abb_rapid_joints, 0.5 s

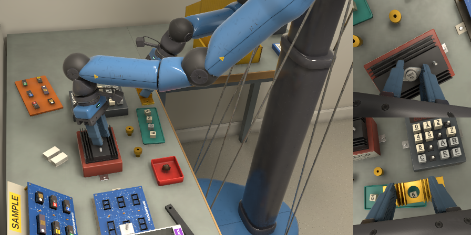R joints -24 -30 126 -13 -68 -154, 345 -148 111, 50 0 -87, -1 -100 0, 58. L joints -26 30 57 -3 -102 -13, 509 25 78, -21 16 -96, 62 79 0, 30. Torso joints 761. Base. Camera 633 949 895, -28 -73 -62, -95 29 8
T_ROB_R: MoveAbsJ [-24.0,-30.5,125.6,-12.9,-67.9,-153.6], vmax, fine, tool0;
T_ROB_R: g_MoveTo 57.8;
T_ROB_L: MoveAbsJ [-25.6,29.5,57.4,-3.4,-101.7,-12.8], vmax, fine, tool0;
T_ROB_L: g_MoveTo 30.3;
Set_torso [761.0];
Set_base [0.0,0.0,0.0];

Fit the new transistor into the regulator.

T_ROB_R: MoveAbsJ [-25.4,-29.0,125.1,-13.5,-69.2,-152.4], vmax, fine, tool0;
T_ROB_R: g_MoveTo 40.4;
T_ROB_L: MoveAbsJ [-23.1,19.9,79.2,-5.5,-108.5,3.0], vmax, fine, tool0;
T_ROB_L: g_MoveTo 33.3;
Set_base [-0.1,0.0,0.0];
